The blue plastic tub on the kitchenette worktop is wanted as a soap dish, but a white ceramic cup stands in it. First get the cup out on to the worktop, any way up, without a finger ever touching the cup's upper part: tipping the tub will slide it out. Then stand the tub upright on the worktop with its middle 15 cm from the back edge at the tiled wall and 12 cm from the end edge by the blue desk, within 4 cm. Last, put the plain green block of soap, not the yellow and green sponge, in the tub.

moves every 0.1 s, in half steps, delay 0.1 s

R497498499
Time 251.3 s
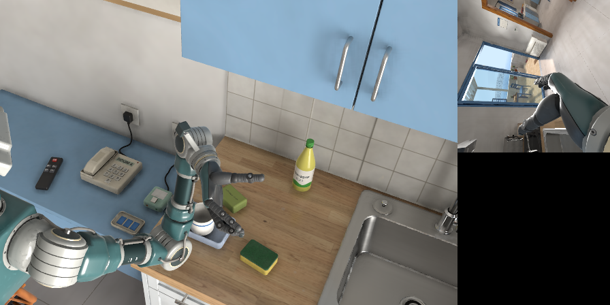C543 R516687413585483451460540418096t515488623i521606624m504606625r487607622l472604602e469765441

hold
Ri501500500r500489501l500498501
Ri502500500m501500500r500458494l502476507
R495500498m502500500r502436467l506446496
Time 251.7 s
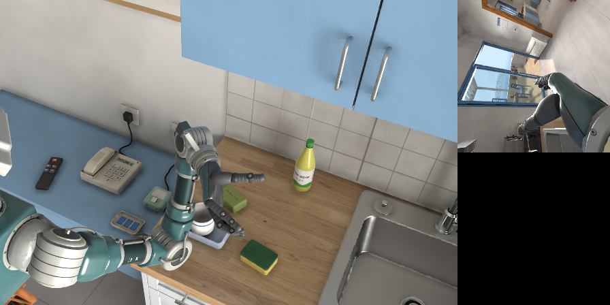C543 R516687413585483451460540418096t515488623i521606624m504606625r487605622l472604602e469764441

Rm502500500r503448447l507438468
Ri501500500r502476454l504461454
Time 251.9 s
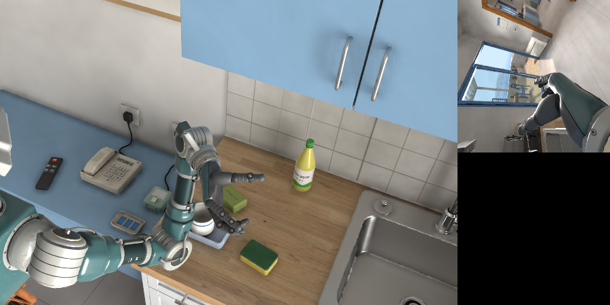C543 R516688413585483451460540418096t515488623i523605624m505606625r488565615l474579609e469765441

Rr501496475l502487462
R497498499r500500493l500501484
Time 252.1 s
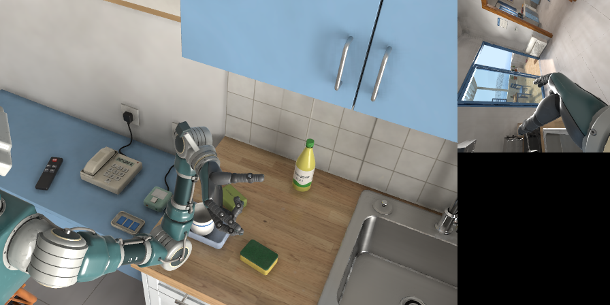C543 R516688413585483451460540418096t515488623i523606624m506606625r490540574l478538578e469765441

Rl501500495
R496498497r500500498
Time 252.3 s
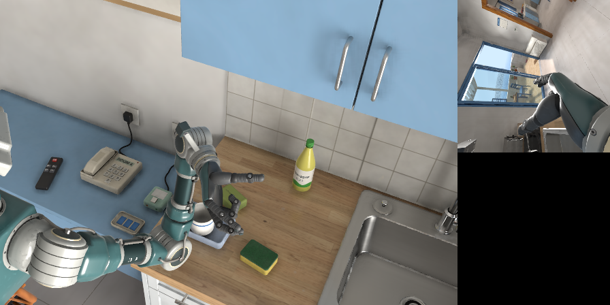C543 R516688413585483451460540418096t515488623i524605624m506606625r490540568l478539562e469765441

R497498495499502498500l501500498
R501498488497504495500
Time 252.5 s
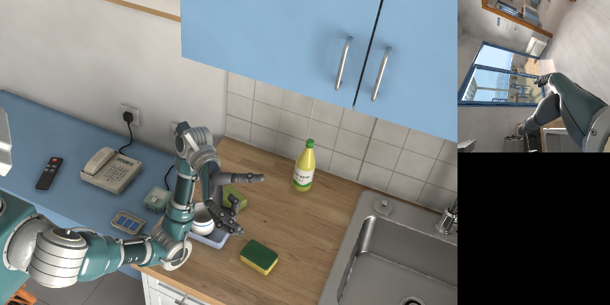C543 R516687413585483451460540418096t515488623i524605624m506606625r490540567l479539561e469765441

R502496483495506491500l500500499e515508472
R505494475494508488500e522510459
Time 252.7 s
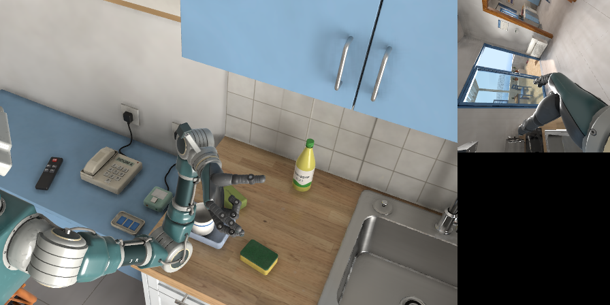C543 R517687412584481449460540418096t515488623i524605624m506606625r490540566l479539560e469765440

R506490468492508484500e526510450
R506488463490510480500e529510442
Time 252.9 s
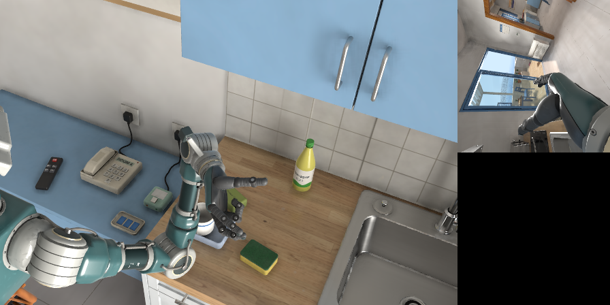C543 R518686409581475447459540418096t515488623i524605624m506606625r490540566l479539560e472766436

R505482461488512477500e532508432
R504476460484512474500e534506422
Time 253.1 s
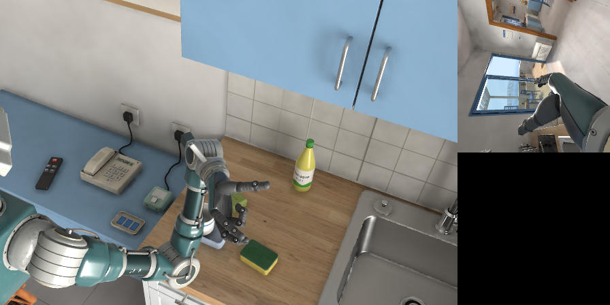C543 R518685405577467445459540418096t515488623i524605624m506606625r490540566l479539560e475767430

R502470456482510473500e535502412
R498462456480510470500e535496403
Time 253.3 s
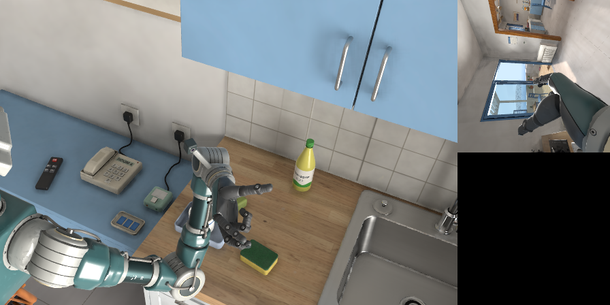C543 R519681400571456445459538417096t515488623i524605624m506606625r490540566l479539560e478768421

R495454460477508465500e534486397
R491446466473506462500e534476392
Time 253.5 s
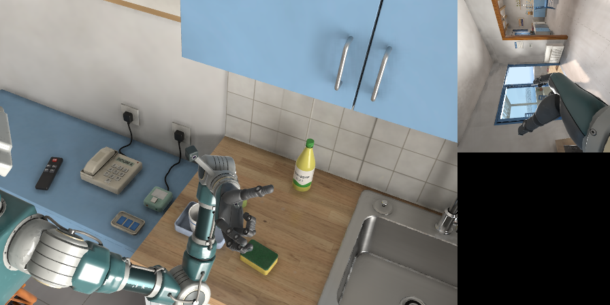C543 R519677396563444446461537416096t515488623i524605624m506606625r490540566l479539560e482767411

R486436473471502461500e531466391
R480428483468498460500e530452392
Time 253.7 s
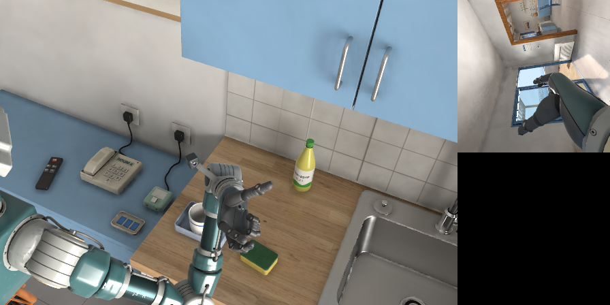C543 R518670393553430452464533413096t515488623i524605624m506606625r490540566l479539560e486765400

R474422498465496459500e526440394
R468418512464492460500e524424399
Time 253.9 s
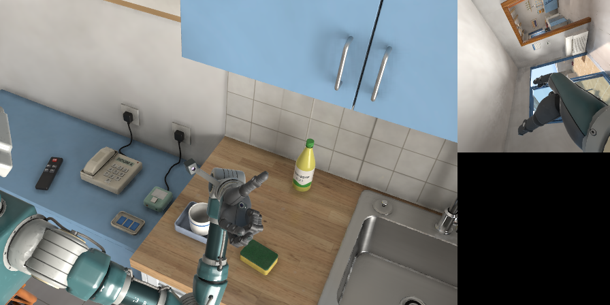C543 R515662392542417462470527409096t515488623i524605624m506606625r490540566l479539560e489760388

R462416527461486459500e519418411
R457416543459482460500e516408422
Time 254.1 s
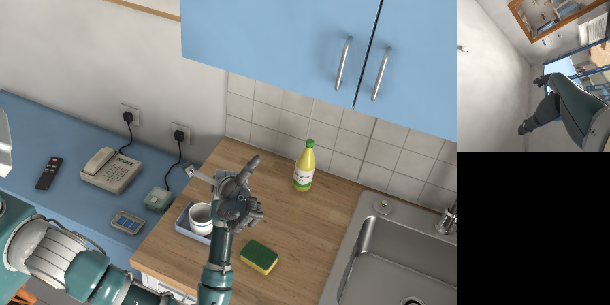C543 R511652394529408475476518404096t515488623i524605624m506606625r490540566l479539560e492752377

R453420558459480460500e514398436
R448424574458476463500e512392449
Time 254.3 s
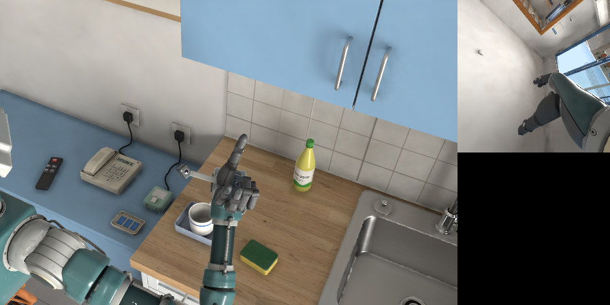C543 R506643400516402492485506401096t515488623i524605624m506606625r490540566l479539560e494741369

R445432585457472466500e508392469
R440442597457468468500e506398486
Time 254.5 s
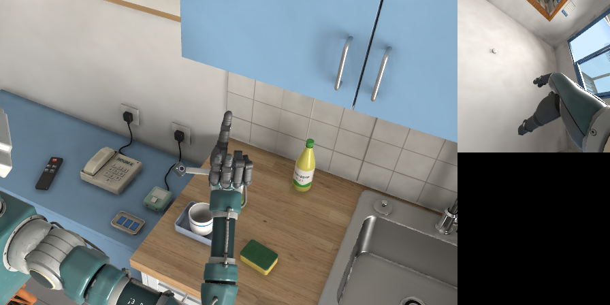C543 R501635410503400508494491401096t515488623i524605624m506606625r490540566l479539560e496729363

R437452605456466471500e504402500
R435464610458466475500e502404512
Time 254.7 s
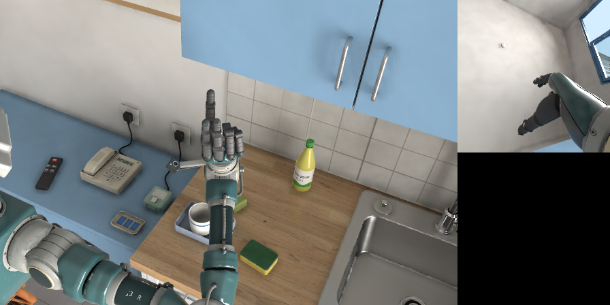C543 R494630421489404524505475403096t515488623i524605624m506606625r490540566l479539560e496716361

R435476613459466478500e500410522
R434488611459466481500e498420530
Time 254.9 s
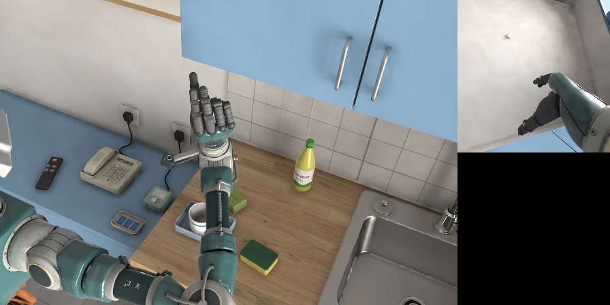C543 R487627434477410536514460409096t515488623i524605624m506606625r490540566l479539560e497704363

R434496607462466484500e498430539
R436504598464468487500
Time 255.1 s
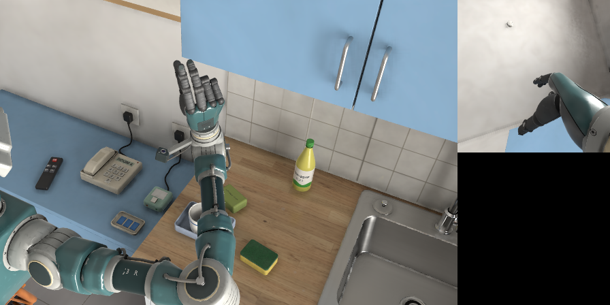C543 R479626447465418545522446419096t515488623i524605624m506606625r490540566l479539560e496694367

R440512592466470491500
R443516581471472492500
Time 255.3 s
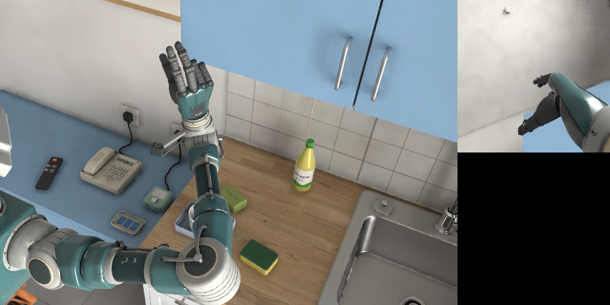C543 R472628458456426551529435430096t515488623i524605624m506606625r490540566l479539560e496687372

R446518571474474493500
R453518561477478494500
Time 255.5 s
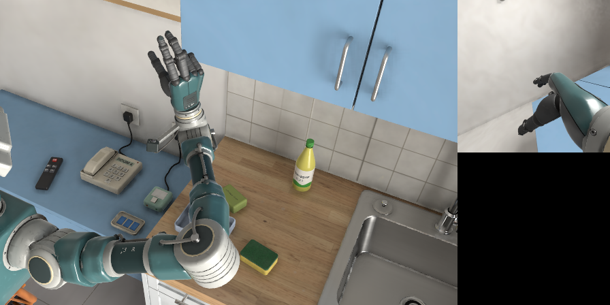C543 R466630467449432553534427440096t515488623i524605624m506606625r490540566l479539560e495681377

R460518548480482497500
R467514537486486498500
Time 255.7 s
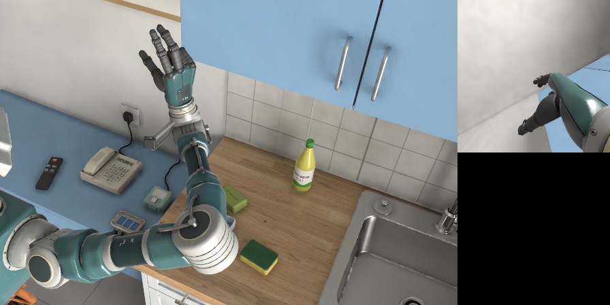C543 R462632473443438554537422449096t515488623i524605624m506606625r490540566l479539560e494677382

R474510525490492498500
R484506513493496499500
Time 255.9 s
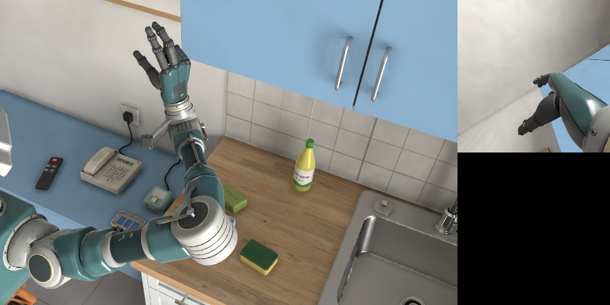C543 R459634477441441554539420455096t515488623i524605624m506606625r490540566l479539560e494674385

R491502505497498499500
hold
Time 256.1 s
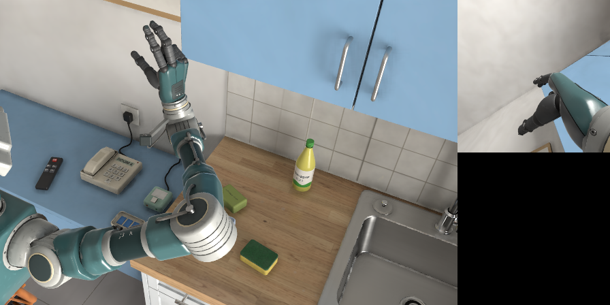C543 R458635478440442555540419457096t515488623i524605624m506606625r490540566l479539560e493674386

hold
hold
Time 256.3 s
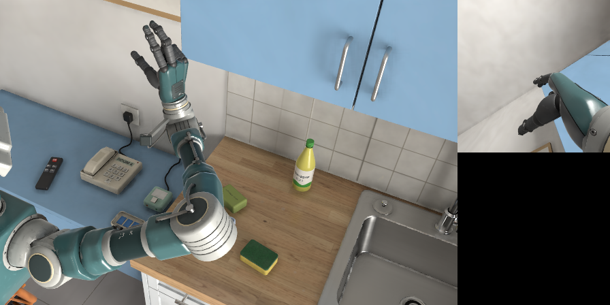C543 R458635478440442555540419457096t515488623i524605624m506606625r490540566l479539560e493673387

hold
R492498497
R491498496
hold
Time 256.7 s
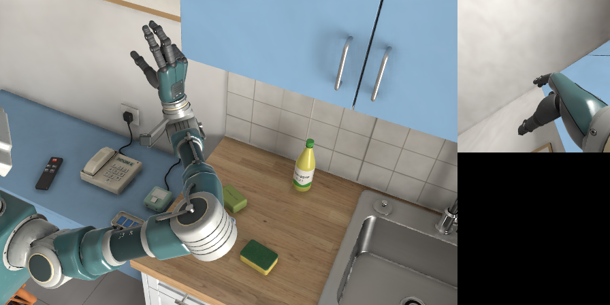C543 R457635478440442555540419457096t515488623i524605624m506606625r490540566l479539560e493673387

hold
hold
R501500497495498494500
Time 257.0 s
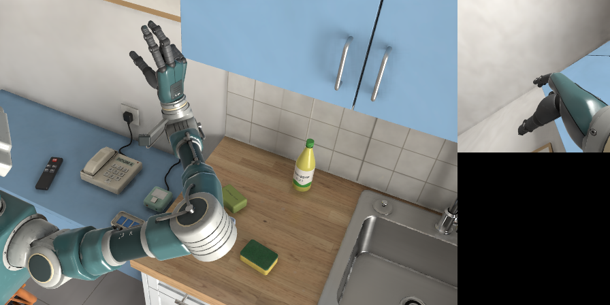C543 R457635478440442555540419457096t515488623i524605624m506606625r490540566l479539560e493673387

R507500496486496487500
R512502492478496480500
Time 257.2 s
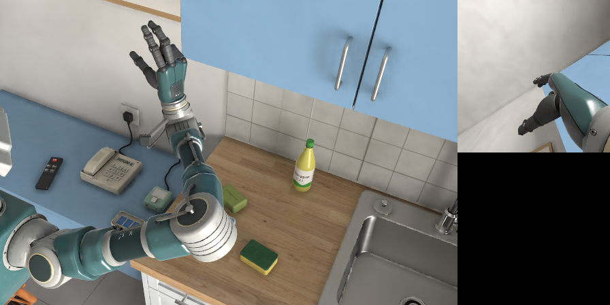C543 R457635478438444555538417459096t515488623i524605624m506606625r490540566l479539560e493674386

R515506490475496474500
R517508493472496472500
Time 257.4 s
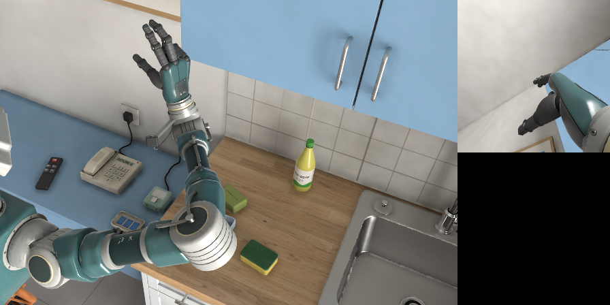C543 R459635477434453558533412466096t515488623i524605624m506606625r490540566l479539560e493675381

R516512496472496472500t500503501i500494501m500497500
R516516496472498472500t500508501i500489501m500492500
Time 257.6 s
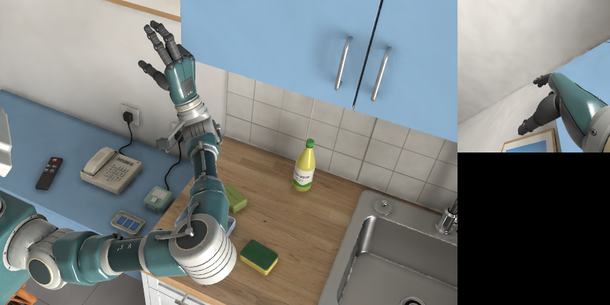C543 R461637477429466561524406475096t515488623i524605624m506606625r490540566l479539560e493677376

R516520496474502471500t500512501i500486501m500488500
R516526496474504471500t500511501i500488500m500488500
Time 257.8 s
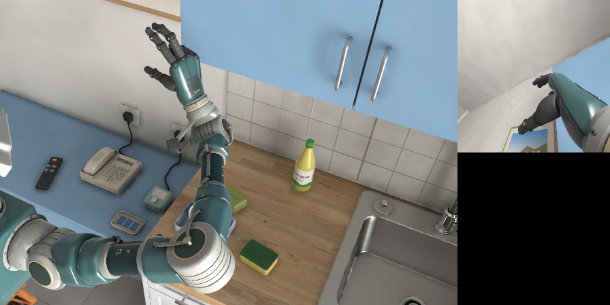C543 R463639476425480563514402485096t515491624i524599625m506603625r490540566l479539560e492677372

R515532499474506471500t500511500i500489500m500488500
R513538500475508470500t500512500i500489500m500488500
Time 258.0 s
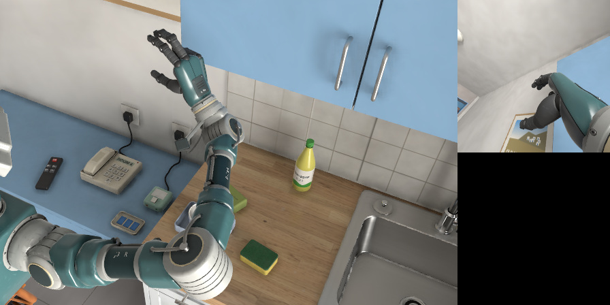C543 R465643476425494566503400495079t515499624i524591626m506595625r490540566l479539560e491677369

R512544501476510472500t500511500i500489500m500488500
R511552503476514472500t500511500i500489500m500488500
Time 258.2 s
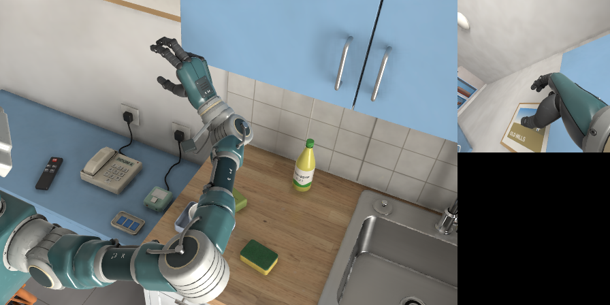C543 R467647476427509568492400504066t515505625i524584626m506588625r490540566l479539560e489676367

R510562506477518474500t500510500i500488500m500488500
R510570506478522475500t500510500i500488500m500488500
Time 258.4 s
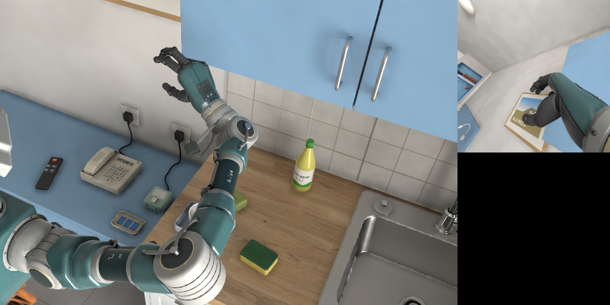C543 R469653477432522570483402514052t515512625i524577626m506580625r490540566l479539560e487674365

R508578507479524477500t500510500i500492500m500488500
R506584511479528482500t500510500i500494500m500495500e480490474
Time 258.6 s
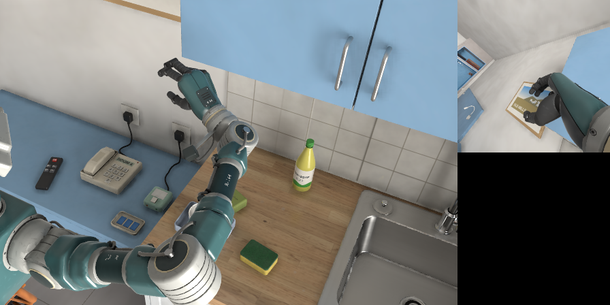C543 R471662478440533573476406523038t515518625i524570626m506573625r490540566l479539560e486673362

R505590513480530483500t500509500m500495500e481490476
R503594514482532487500t500505499i500495499m500497499e486498478
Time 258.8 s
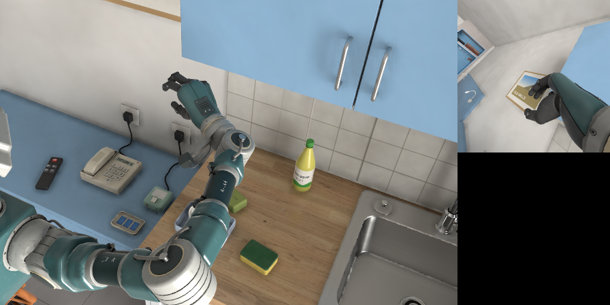C543 R473671479451543576472410533027t515524625i524566626m506567625r490540566l479539560e484672359

R502596517481532490500t501516495i499490497m500489497r500501498l500501498e494510480
R500598518480534492500t500502499i500499499m500499499r500501500l501500500e503522485
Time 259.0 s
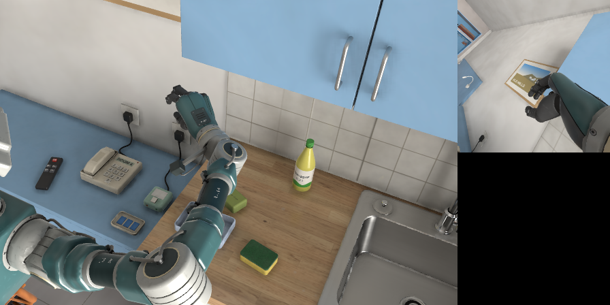C543 R474682481462550578472414542021t515529625i524563626m506565625r490540566l479539560e482672357

R500596518481534494500t501510498i499497499m500496499r500501499l500500499e513538486
R498594519482534496500t499494503i501506502m500504502r500500501l500500501e524558490
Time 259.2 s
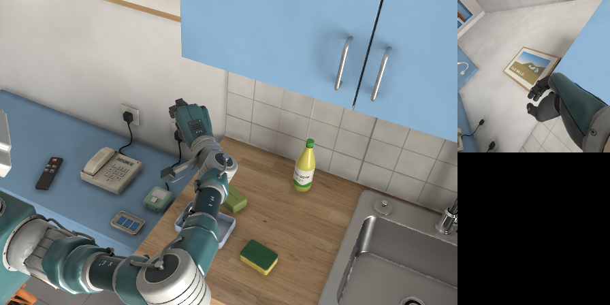C543 R475693483473557578476418551007t516536622i523558624m506559624r490540565l479539559e483674355

R499594521481534498500e538590496
R499596521478534500500t499494502
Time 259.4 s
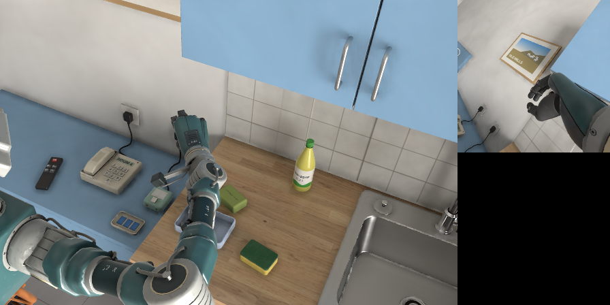C543 R476703485484562577482422559009t516537623i523560624m506561624r490541565l479539559e485681354

R498594522478532500500t500497500i500501500
R494590523476532501500
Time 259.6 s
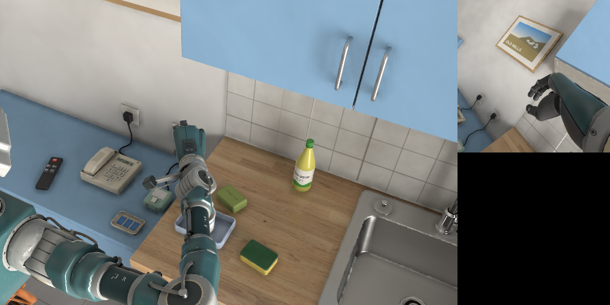C543 R477714487493568573490426567017t515531625i524563626m506563625r490540566l478539559e491694355

R495584525476532501500
R499584523473532500500
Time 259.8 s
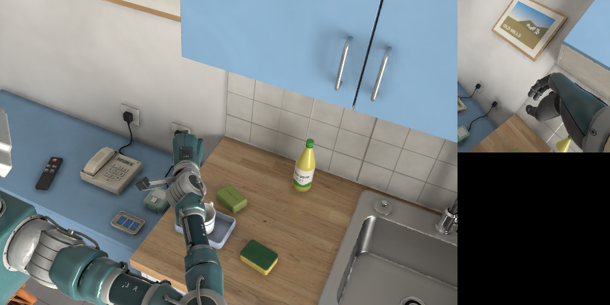C543 R477724489500573568499432573018t515531624i524563625m506563625r490540566l478539559e495708359

R499582521473530500500
R501578520472528499500
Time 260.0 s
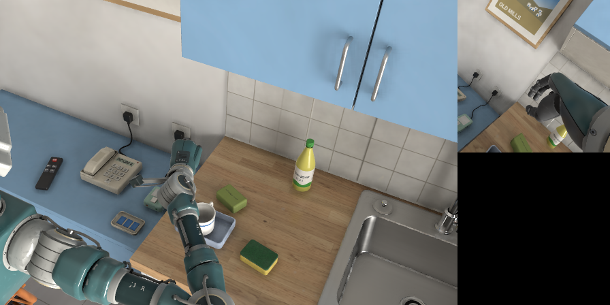C543 R478733491507579560508439579018t515530624i524563625m506563625r490540566l478539559e498717365

R501574520470526500500
R501570520468526499500
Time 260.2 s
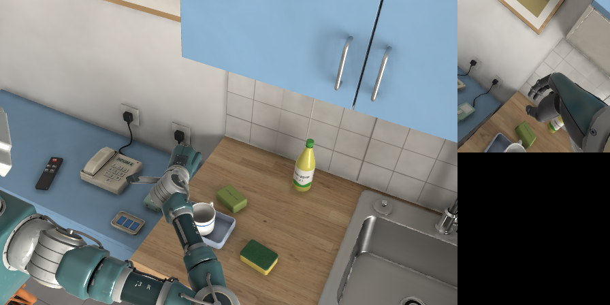C543 R478742493513585551517447583018t515530624i524563625m506563625r490540566l478539559e499726372

R501566520467524497500
R501560520466522495500
